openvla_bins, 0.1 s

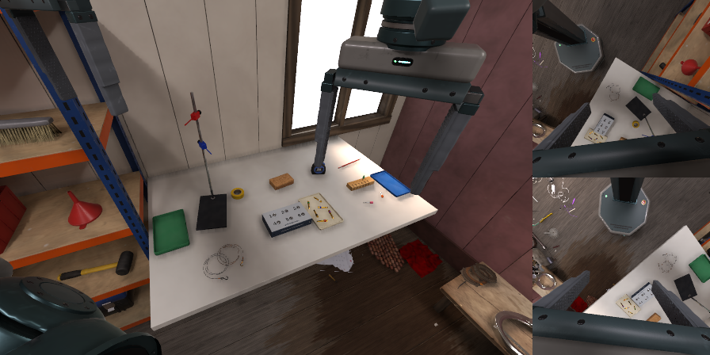R 149 -12 342, 0 78 63, -88 -29 36, 128. L -290 -130 375, 0 78 63, -89 -29 36, 128. Camera 756, 0 -78 -63

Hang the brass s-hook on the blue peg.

128 128 128 128 128 128 255 128 128 128 128 128 128 255
